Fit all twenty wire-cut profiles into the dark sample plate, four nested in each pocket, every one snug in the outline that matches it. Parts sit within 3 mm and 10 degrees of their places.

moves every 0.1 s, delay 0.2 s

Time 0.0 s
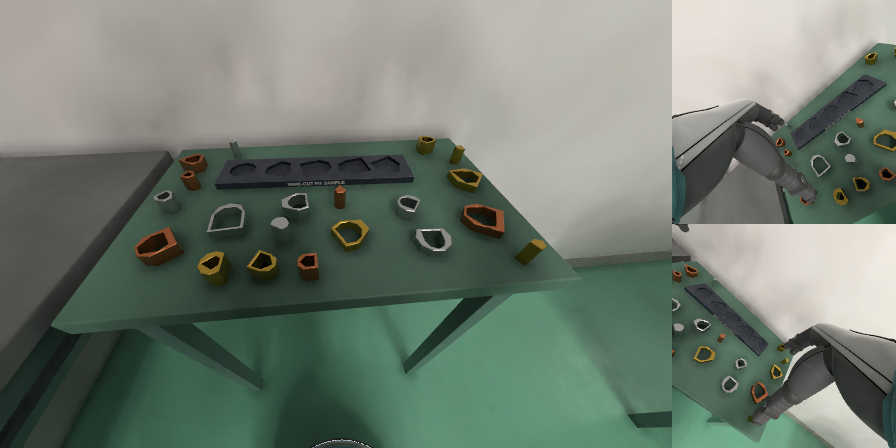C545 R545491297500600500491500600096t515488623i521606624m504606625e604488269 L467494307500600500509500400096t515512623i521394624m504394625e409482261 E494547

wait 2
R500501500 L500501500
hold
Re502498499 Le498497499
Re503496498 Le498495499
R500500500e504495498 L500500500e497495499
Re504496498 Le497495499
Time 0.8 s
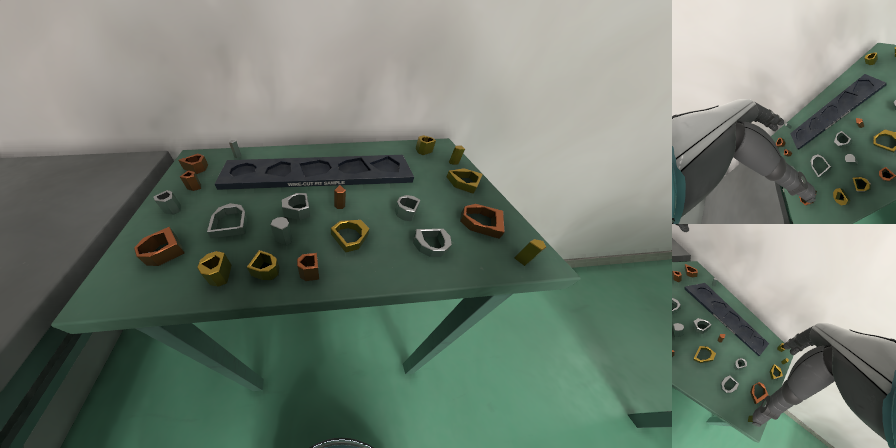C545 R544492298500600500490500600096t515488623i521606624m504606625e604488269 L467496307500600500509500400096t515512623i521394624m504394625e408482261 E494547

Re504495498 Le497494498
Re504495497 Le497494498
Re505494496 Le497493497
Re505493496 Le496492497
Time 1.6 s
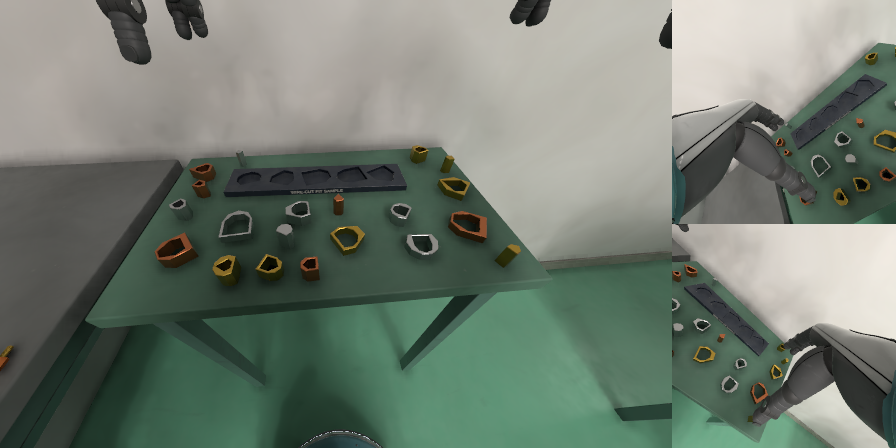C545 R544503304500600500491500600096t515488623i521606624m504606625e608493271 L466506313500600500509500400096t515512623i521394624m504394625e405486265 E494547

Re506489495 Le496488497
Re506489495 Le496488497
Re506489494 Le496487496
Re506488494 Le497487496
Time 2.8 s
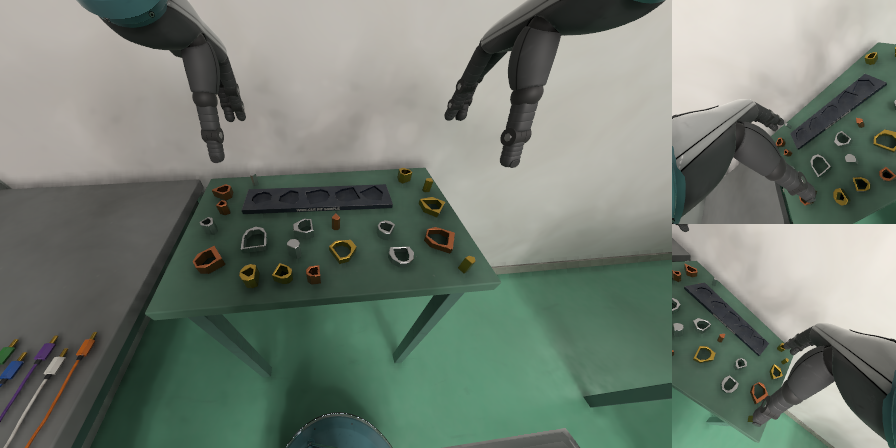C545 R543529316500600500491500600096t515488623i521606624m504606625e613505277 L465533326500600500509500400096t515512623i521394624m504394625e400496273 E494547

Re504487496 Le499487498
Re503487496 Le499486498
Re503486496 Le499486498
Re503486496 Le499486498
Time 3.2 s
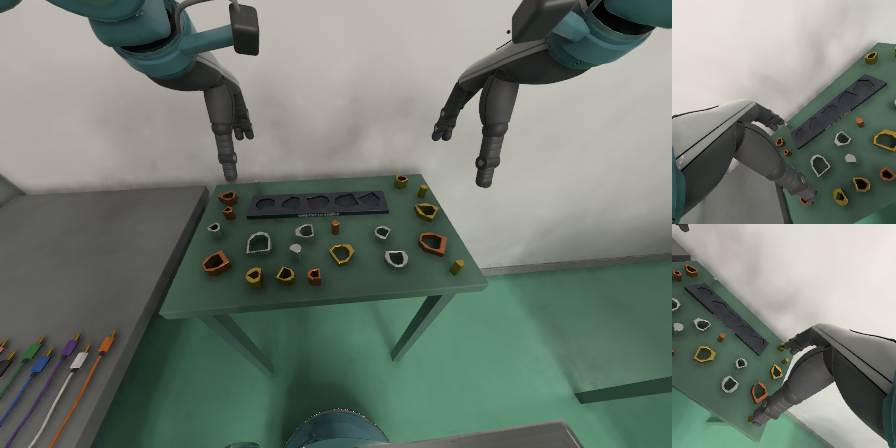C545 R542538320500600500491500600096t515488623i521606624m504606625e614508279 L465542329500600500509500400096t515512623i521394624m504394625e399500276 E494547

Re503487496 Le499487499
Re502487497 Le499487499
Re502486497 Le500487499
Re502486497 Le500487499
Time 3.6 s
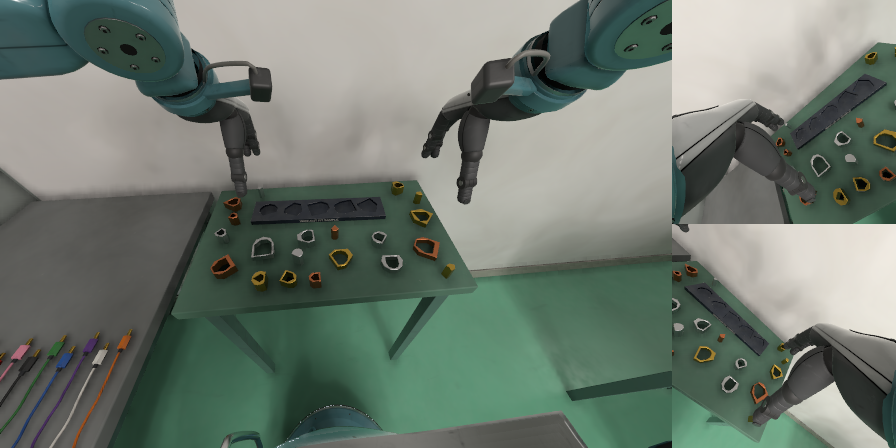C545 R542548323500600500491500600096t515488623i521606624m504606625e615512281 L464551333500600500509500400096t515512623i521394624m504394625e399504279 E494547

Re502487498 Le500487499
Re501487498 Le500487500
Re501486498 L500499500e500487500
R500500499e501486498 Le501487500
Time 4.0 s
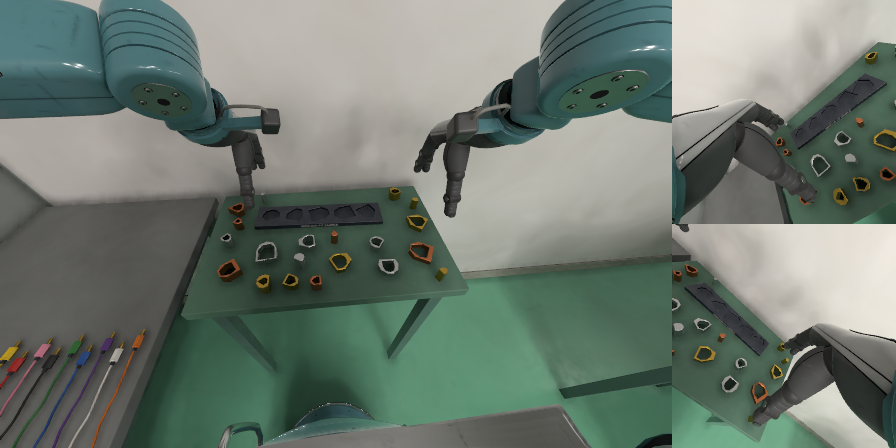C545 R542557326500600500491500600096t515488623i521606624m504606625e615516283 L464560336500600500509500400096t515512623i521394624m504394625e399507282 E494547

Re501487498 Le501488500
Re501488499 Le501490501
Re500487499 Le501489501
Re500487499 Le501488501
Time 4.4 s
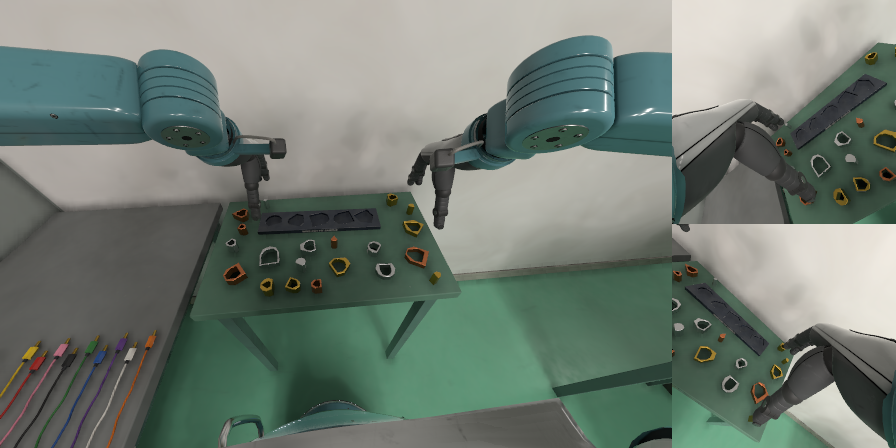C545 R542566328500600500491500600096t515488623i521606624m504606625e615519285 L464569338500600500509500400096t515512623i521394624m504394625e399511284 E494547

Re500488500 L500500499e501489501
R500499500e500490500 Le501491501
Re500492500 L500500500e502493501
Re500493500 Le501494500
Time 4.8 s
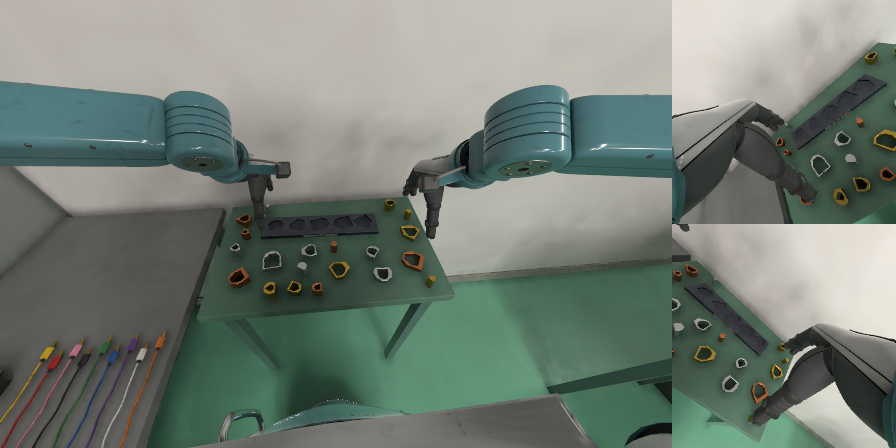C545 R541574330500600500491500600096t515488623i521606624m504606625e615523287 L464577340500600500509500400096t515512623i521394624m504394625e399516286 E494547

Re500493500 Le501493500
Re500493500 Le501494500
Re500494500 Le501495500
Re500496500 L500499500e500496500
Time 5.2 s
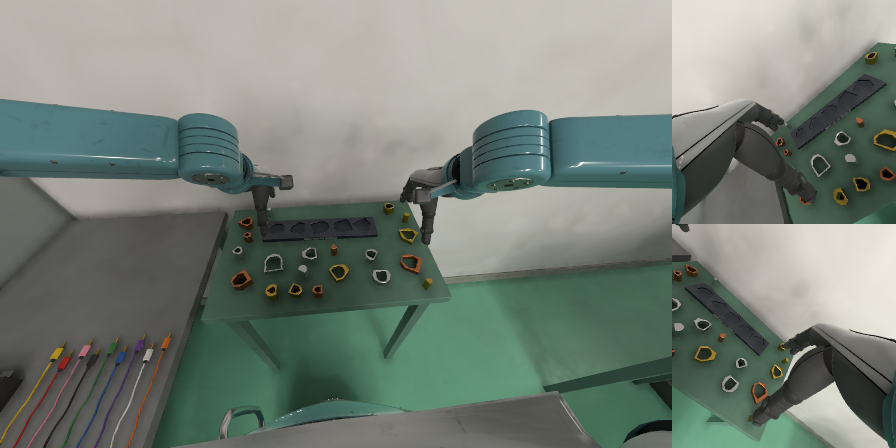C545 R541579331500600500491500600096t515488623i521606624m504606625e615524288 L464583341500600500509500400096t515512623i521394624m504394625e400518288 E494547

Re500496500 Le501496501
hold
hold
hold
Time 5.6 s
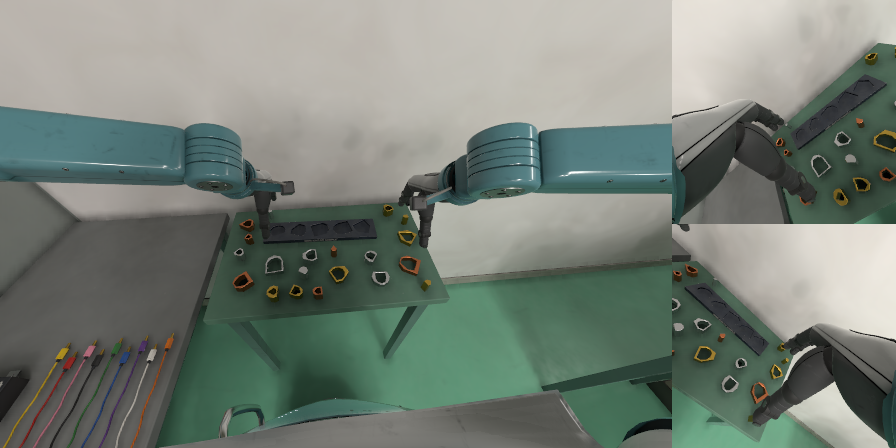C545 R541582332500600500491500600096t515488623i521606624m504606625e615526288 L464585341500600500509500400096t515512623i521394624m504394625e400519288 E494547

hold
hold
L494499497
L486499494
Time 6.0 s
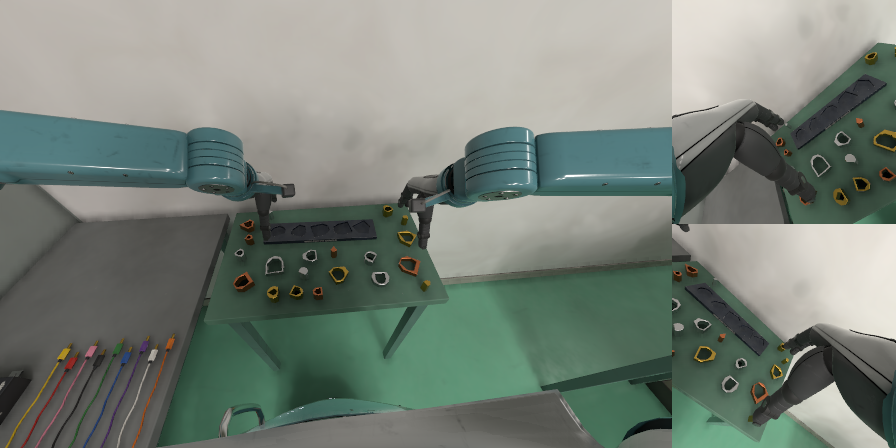C545 R541583332500600500491500600096t515488623i521606624m504606625e615526288 L464586341500600500509500400096t515512623i521394624m504394625e400520289 E494547

L473500489
L462500484e467500473
L450500479e460502462
L442500475e453506449
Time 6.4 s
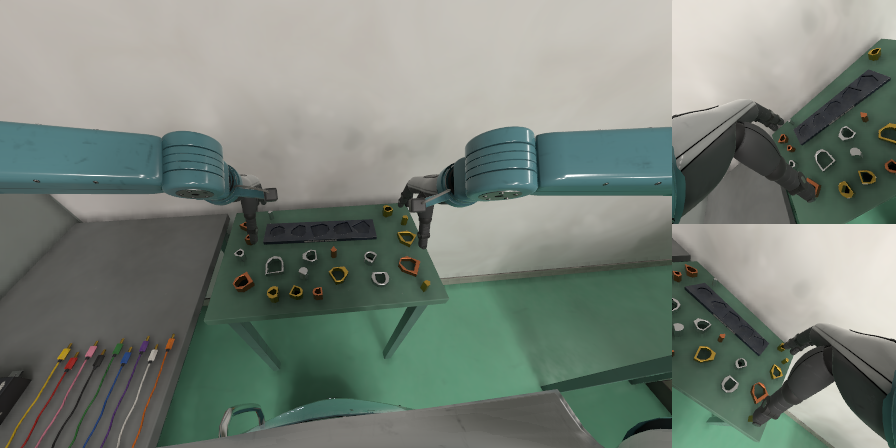C545 R541583332500600500491500600096t515488623i521606624m504606625e615526288 L453586337500600500509500400096t515512623i521394624m504394625e390520282 E494547

L437501473e454513440
L436502473e460517435
L438507474e468521434
L441513475e478523438
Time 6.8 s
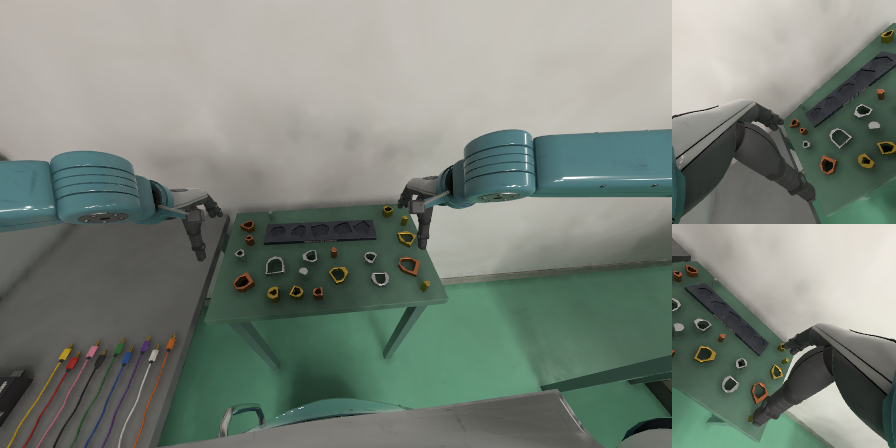C545 R541583332500600500491500600096t515488623i521606624m504606625e615527288 L428587327500600500509500400096t515512623i521394624m504394625e372526258 E494547

L453522480
L467528486
L482526493
L493518498
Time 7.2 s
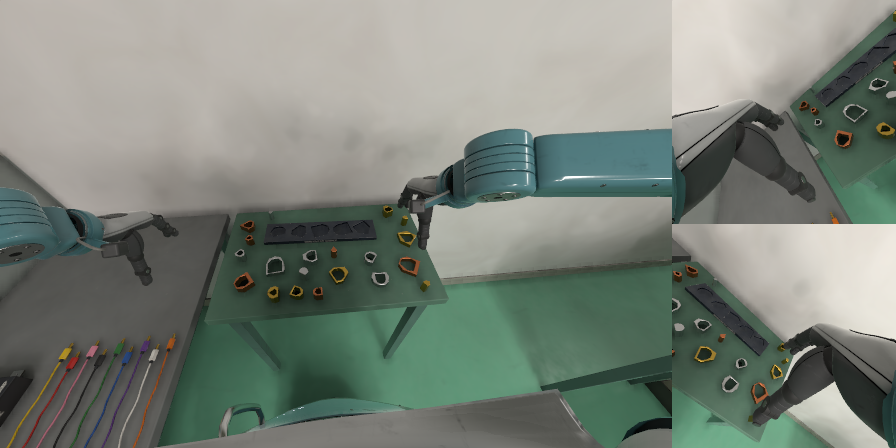C545 R541583332500600500491500600096t515488623i521606624m504606625e615527289 L409594319500600500509500400096t515512623i521394624m504394625e365533240 E494547

L499509500
L500503500
hold
hold
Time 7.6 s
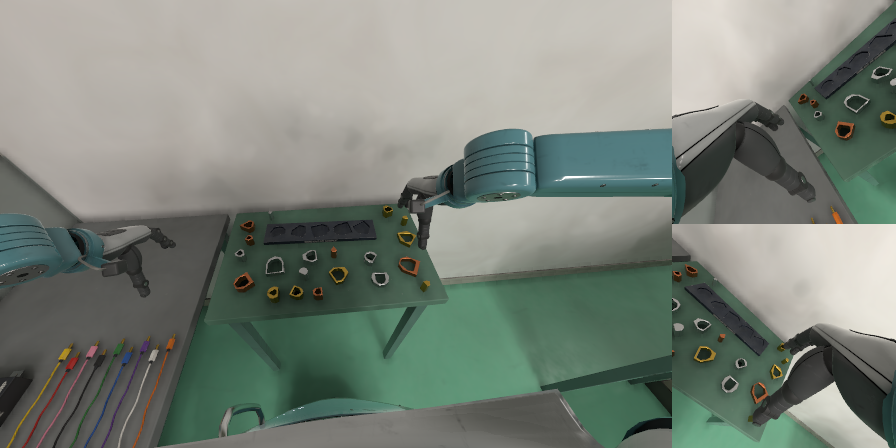C545 R541583332500600500491500600096t515488623i521606624m504606625e615526288 L406600318500600500509500400096t515512623i521394624m504394625e364536236 E494547

B501500502
B503500510
B506501521
B510501532
B513502541
